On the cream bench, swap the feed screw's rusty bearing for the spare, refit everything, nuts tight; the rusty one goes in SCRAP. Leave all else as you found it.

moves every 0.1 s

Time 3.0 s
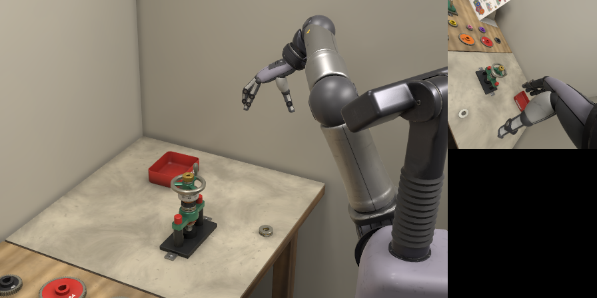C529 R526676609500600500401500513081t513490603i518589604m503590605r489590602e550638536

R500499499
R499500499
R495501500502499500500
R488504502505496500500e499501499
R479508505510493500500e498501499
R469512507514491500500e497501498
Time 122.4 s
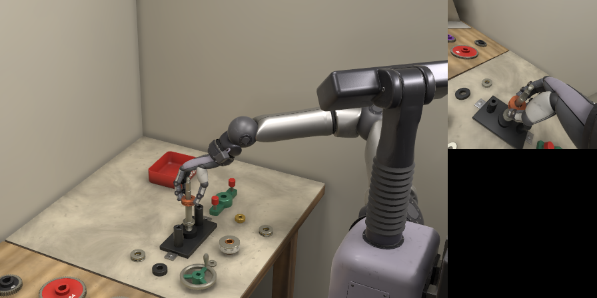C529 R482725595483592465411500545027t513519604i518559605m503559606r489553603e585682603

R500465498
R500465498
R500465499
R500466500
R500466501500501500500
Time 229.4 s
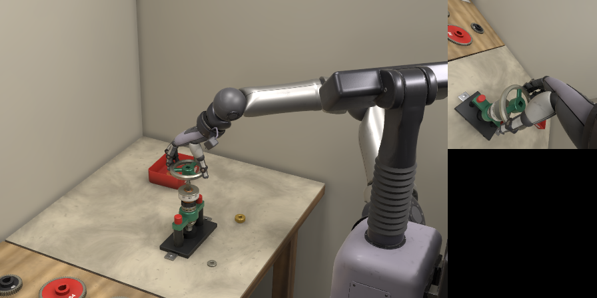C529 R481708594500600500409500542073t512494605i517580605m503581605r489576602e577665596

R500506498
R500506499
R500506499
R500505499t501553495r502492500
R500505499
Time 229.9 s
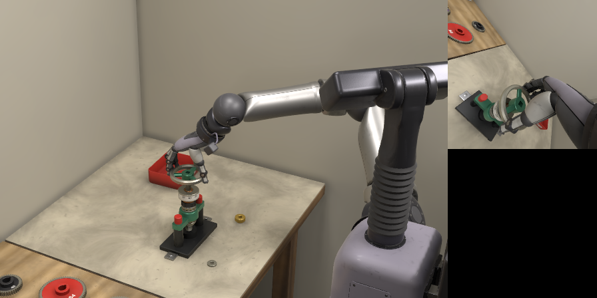C529 R481711594500600500409500542074t512494604i517580605m503581605r489576602e577666596

R501505499
R501506498
R501506498
R500506499
R500506499
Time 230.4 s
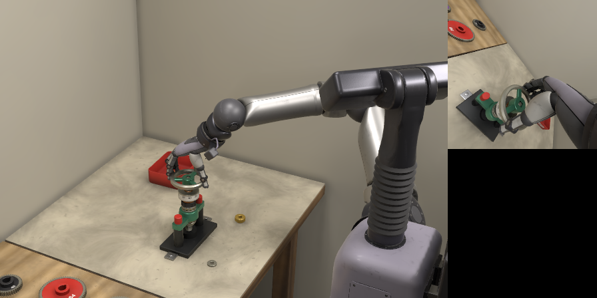C529 R481714594500600500409500542074t512494604i517580605m503581605r489576602e577666597

R500506499
R500506499
R500506499
R500504499
hold
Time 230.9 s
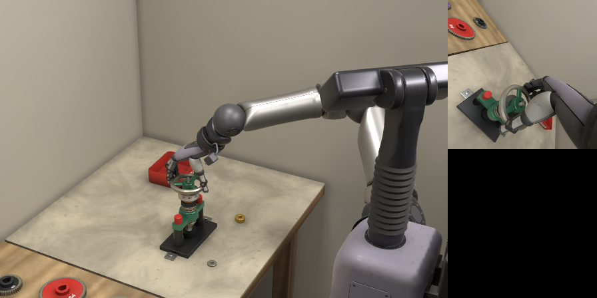C529 R481717594500600500409500542074t512494604i517580605m503581605r489576602e577667597

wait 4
R500500499
Rt501552495r501493500
hold
hold
Rt500537500i499475499m501486499r501495500
Rt500511502i500493501m500496500r500499500
Rt500499499i500501500m500501500r500501500
Rt500498499i500502500m500502500r500503500
R500500499t500497498i500503500m500504500r500504500
Rt500496498i500505500m500505500r500505500
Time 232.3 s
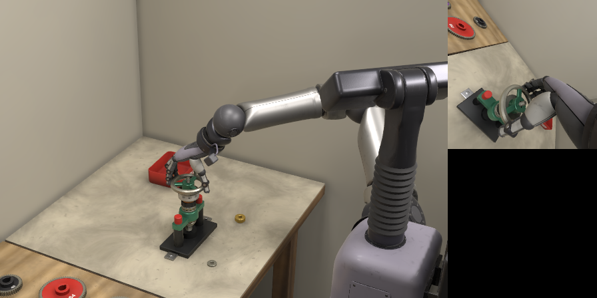C529 R481717594500600500409500542081t513490603i518583605m503584605r489580602e577667597

Rt499489494i500514495m500514496r500518496
Rt499490496i500512495
Rt500495498
Rt502500500
R500497499
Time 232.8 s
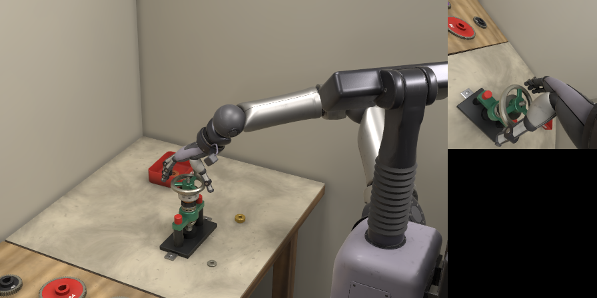C529 R481718594500600500409500542081t513482599i518596600m503597601r489597598e577667597

R500487499m501500500
R500475499e502496498
R501466498t499499500e502494497
R501460497e502493496
R504454492500499501500
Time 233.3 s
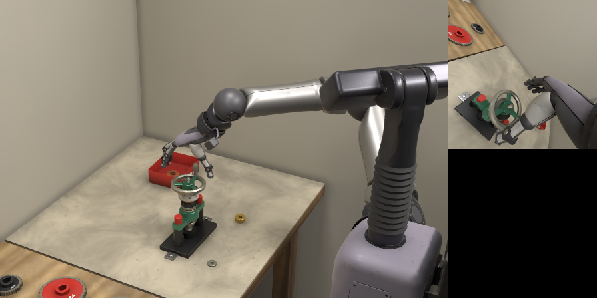C529 R481706594500600500409500542081t513482599i518597600m504597601r489597598e577665596

R509451485501498501500
R518455472501498501500
R525467461501497501500
R528494456
R526522458500497501500
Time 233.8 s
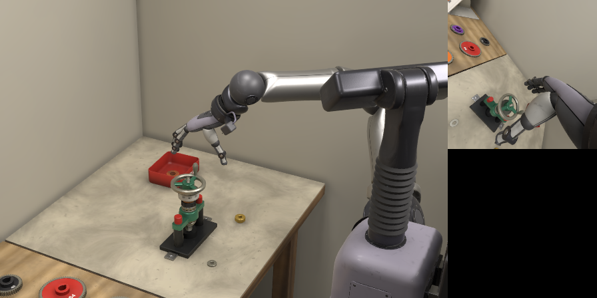C529 R489694581498600501408498539081t513482599i518597600m504597601r489597598e583660593

R521545466500497501500e514512509
R516557474500497501500e508517511
R511563480500497501500e503518512
R508565485500498501500e498518511
R506564489500498501500
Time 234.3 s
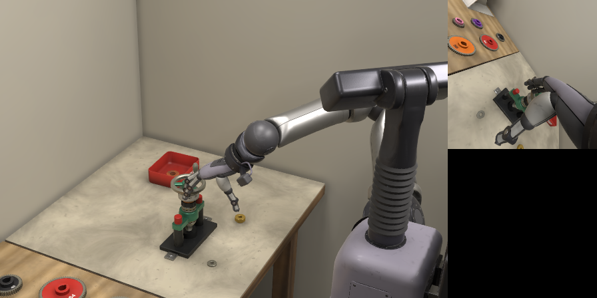C529 R495718572496600502407496536081t513482599i518597600m504597601r489597598e586666597

R504561492500498501500
R503554495501497501500
R502548496
R501539497500498501500
R501531498500499501500
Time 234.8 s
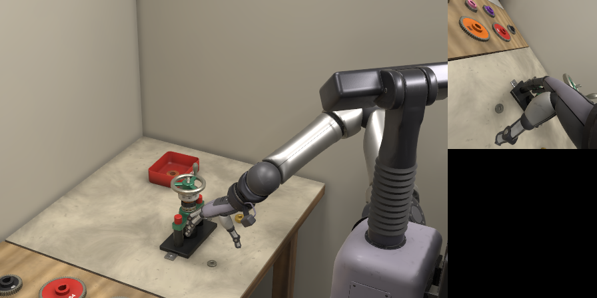C529 R496739570495600502406494533081t513482599i518597600m504597601r489597598e582672600

R501519499500499501500
hold
R500502499
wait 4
Rt500501500i499499500m500498500
Rt500502501i498498501m500482501r500492502
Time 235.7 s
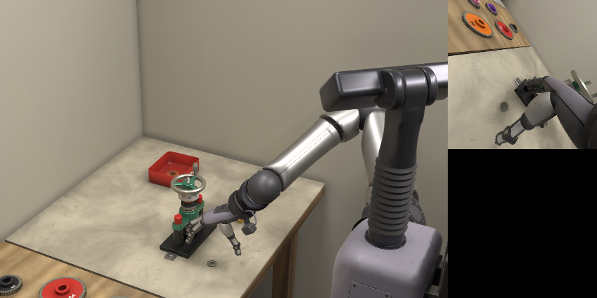C529 R496743570494600502406494532081t513482600i518596600m504597601r489597598e580673601

Rt500504503i496495503m500454489r500462499
Rt500506503i496494503m501446471r502442479
Rt500506503m502460466r503448458
Rm502482472r503473459
Ri499498501m501495486
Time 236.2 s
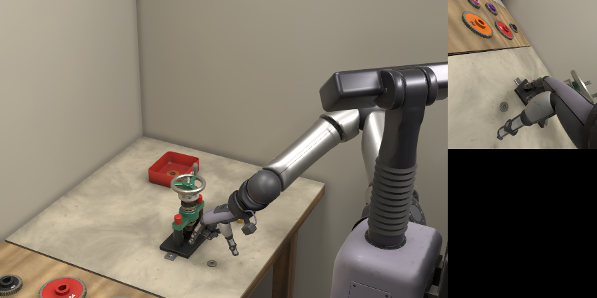C529 R496743570494600502406494532063t513489603i513590603m505538570r492534564e580673601

Rm500499493
Rt500501500i500497501r500500497
R500501499t500508501i500489498r500500499
R499504499t500511497i500488494
R499506499t500514492i500487490
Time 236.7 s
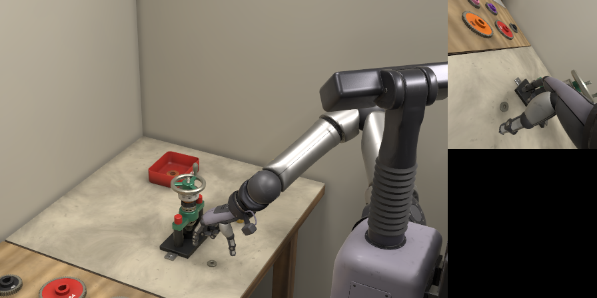C529 R496743570494600502406494532049t513496604i513578603m505537563r491534556e580674601

R498507499t500513487i500490488
R498507499t500511489i500490492
R499507498t501511493i501491496
R499507498t499503500i500498500m500499499
R499507499t501515496i502486495m500500497r500500498
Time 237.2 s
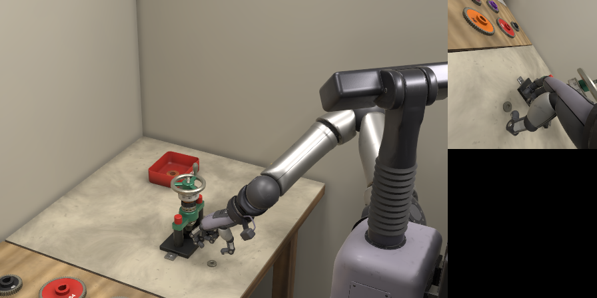C529 R496746570494600502406494532024t513514591i513564592m505537563r491534556e578674601

R499507499t500504499i501495499m500500499r500500499
R499506499t501514495i502486495m500500498r500500498
R499506499t500496500i499506502m500500502r500500501
R499507499t500495501i499506502
R499508499
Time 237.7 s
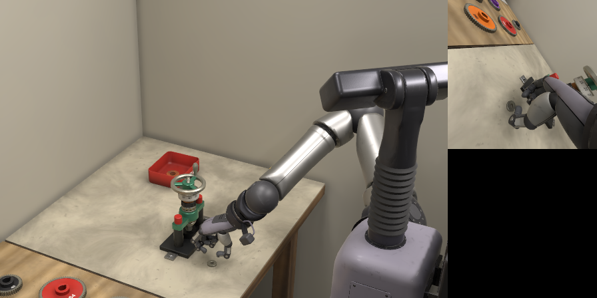C529 R495749570494600502406494532015t514520590i514559591m505537562r491534555e577676601

R499509499
R499511499
R499514500
R499513500
hold
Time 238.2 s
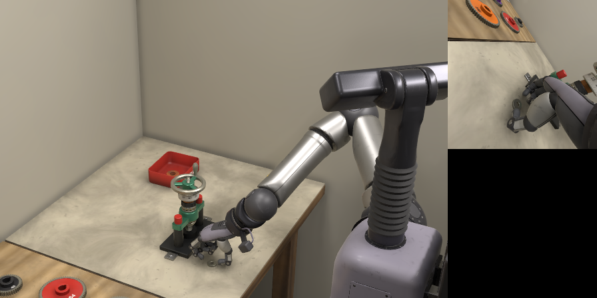C529 R495754570494600502406494532020t514516590i514562591m505537563r491534555e574678602

R500503499
hold
hold
hold
Rt501505500i501495500
Rt501512500i501488500
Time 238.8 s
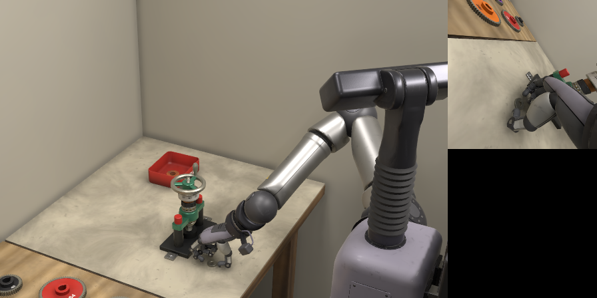C529 R495755570494600502406494532017t514518591i514560592m505537563r491534555e574678602

Ri501488500
Rt500509500i500495500
Rt500499500i500499499
Rt500497498i501496497m500500499r500500499
Rt500499497i501493496m500500497r500500497
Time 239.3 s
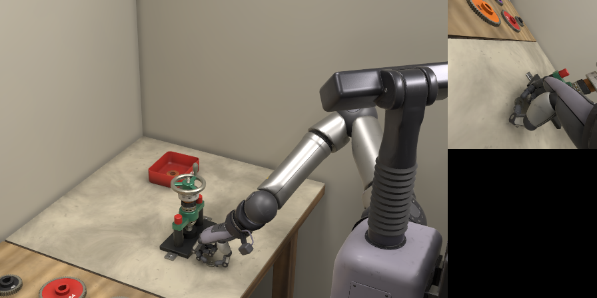C529 R495755570494600502406494532010t514522591i515553591m505537562r491534555e574678602

Rt500502497
Rt500505498i501494498m500500497
Rt500506498m500500497r500500498
Ri501493498r500500498
Rt500503498m500500497r500500498
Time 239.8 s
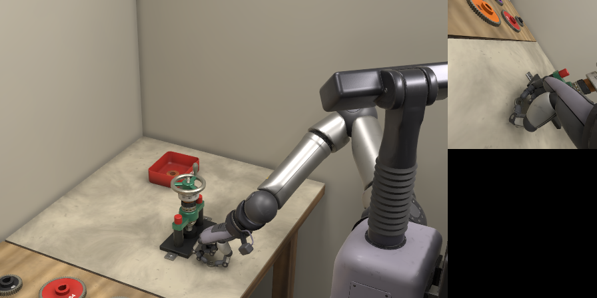C529 R495755570494600502406494532009t514523591i515553592m505537557r491534551e574678602

Rt500501499i501495498r500500498
Rt500500499i501496498m500500498r500501498
hold
R500498499r500501500
R500494499t500501499
R500488499
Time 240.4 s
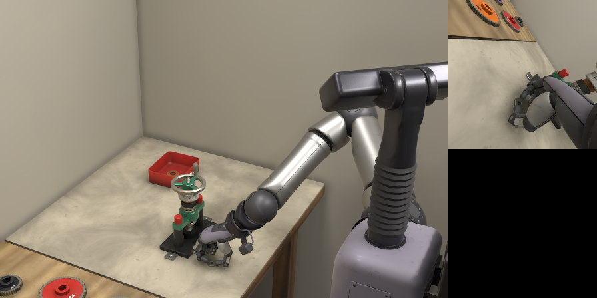C529 R495755570494600502406494532010t515522590i515552592m505537555r491535549e574678602

R500481499
R500472499
R499465500
R498455501e518486496
R497446503500499500500
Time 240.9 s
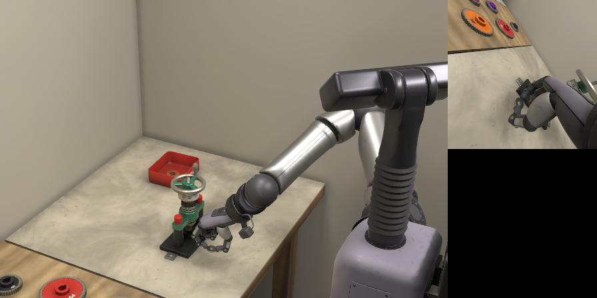C529 R495743571494600502406494532010t515522590i515552592m505537555r491535550e579673600

R495439507
R494437511
R490437516500499500500
R487440522e507491495
R483447528500498500500
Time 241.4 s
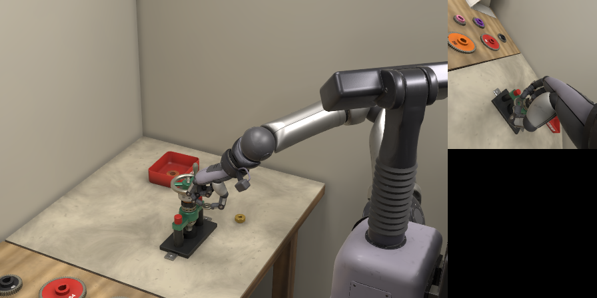C529 R492718576494600502405494531010t515522590i515552592m505537555r491535550e586667597

R479457534
R478471537
R478486537
R482500531t500502499m500500501
R486510523501499500500t500503499i501495498m500501500r500500499
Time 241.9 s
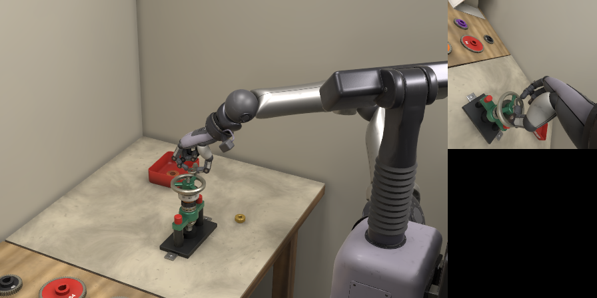C529 R483707591494600501405494529010t515522590i515552592m505537555r491535550e582666597

R492513514t500504499m500501499
Rm500500498r500501498
Rm500500498
Rt500503498
hold
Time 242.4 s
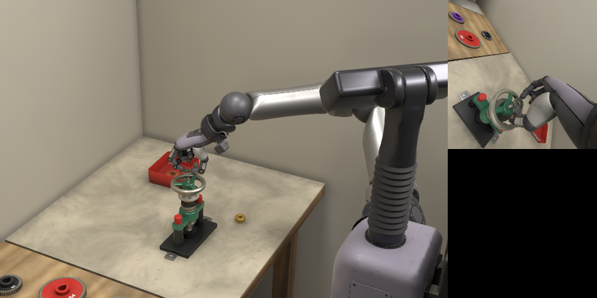C529 R481710595494600502404494529010t515523591i515552592m505538554r491536548e581667598

hold
hold
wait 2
R500501499
R500503499
R500506499
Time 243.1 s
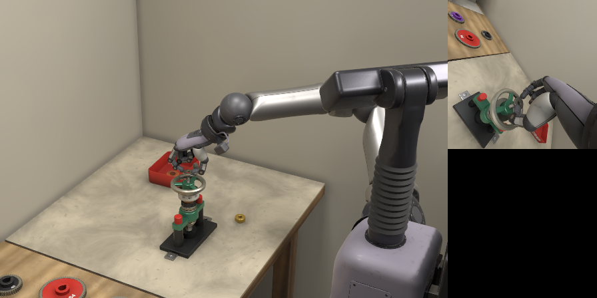C529 R481711595494600502404494529009t515523591i515553592m505538553r491536548e581667598

R500507499
R500506499
R500505499
R500505499
R500505499
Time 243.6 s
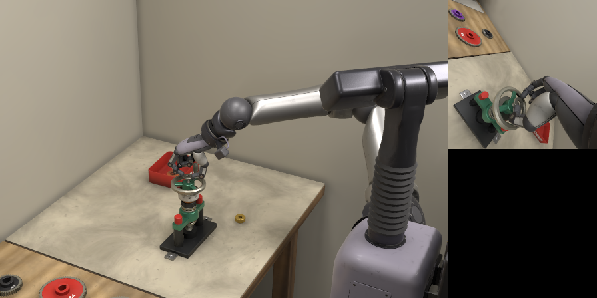C529 R481714595494600502404494529009t515523591i515553592m505538553r491536548e580668598

R500505499
R500505499
R500504499
R500504499
Re500504502
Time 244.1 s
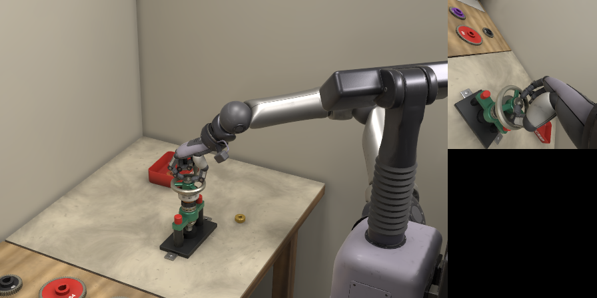C529 R481716595494600502404494529009t515523591i515553592m505538553r491536548e580669598

hold
hold
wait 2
Rt500502499i500497499
Rt500499500i500499500
Rt500498500i500502500
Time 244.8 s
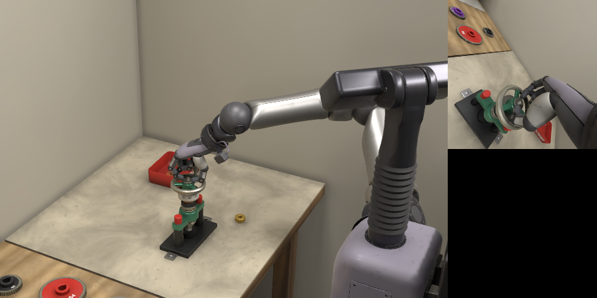C529 R481716595494600502404494529010t515523591i515553592m505538553r491536548e580669599

Rt500497500i500503500
Rt499494500i499508500m500500501r500499501
Rt499494500i499509500m500499505r500499504
Ri499507499m500499506
Rm500499506r500499505
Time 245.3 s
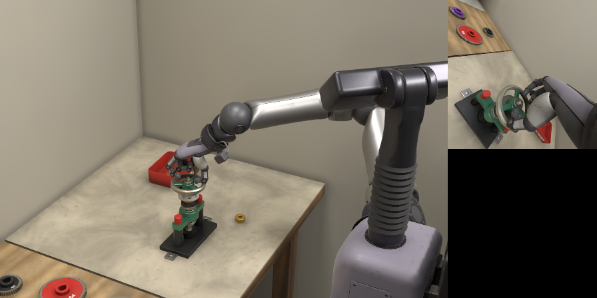C529 R481716595494600502404494529021t514516591i514562592m505537557r491535551e580669599

Rm500500504r500499504
Rm500500503r500499504
R500493499
R500483499
R501472500500501500500
